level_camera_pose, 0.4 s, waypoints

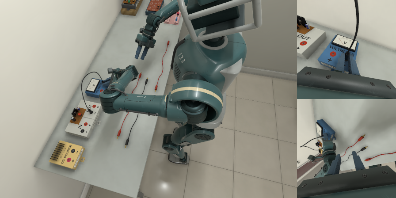R -92 756 728, -42 76 -50, 66 63 40, 36. L -307 847 617, -85 53 7, 9 2 100, 12. Base. Camera 909, -5 86 51, 100 5 0
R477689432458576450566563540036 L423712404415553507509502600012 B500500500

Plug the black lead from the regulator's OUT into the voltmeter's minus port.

L423712404415553507509502600026
